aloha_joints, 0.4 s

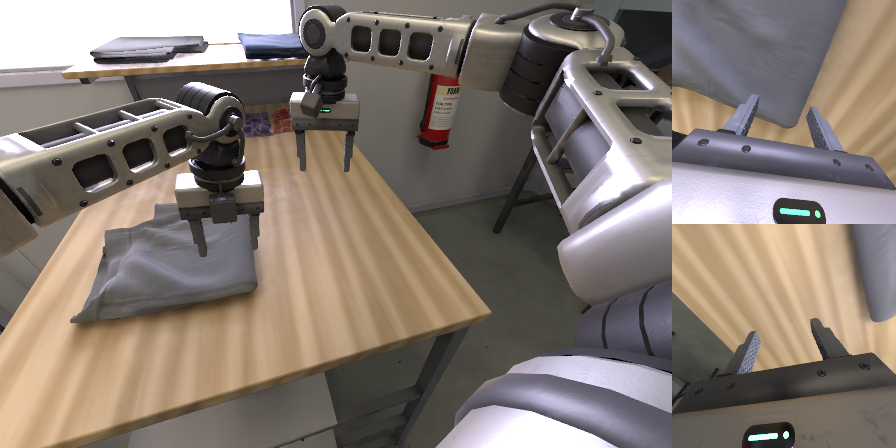R joints 109 47 -104 77 103 -91 -119, 522 -304 933, 1 3 -100, 54 84 3, 71. L joints 93 -14 -93 50 -90 95 49, 484 -91 867, 3 13 -99, -25 -96 -14, 68. Torso joints 308. Base. Head -34 40. Camera 110 -48 1191, 63 -43 -64, -56 -83 0
[1.627, -0.241, -1.623, 0.879, -1.574, 1.660, 0.859, 0.62, 1.894, 0.826, -1.822, 1.339, 1.804, -1.586, -2.077, 0.65, 0.308, 0.000, 0.000, 0.000, -0.600, 0.699]

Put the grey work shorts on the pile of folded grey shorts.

[1.622, -0.252, -1.630, 0.867, -1.579, 1.658, 0.857, 0.62, 1.894, 0.826, -1.822, 1.339, 1.804, -1.586, -2.077, 0.65, 0.308, 0.000, 0.000, -0.001, -0.599, 0.699]
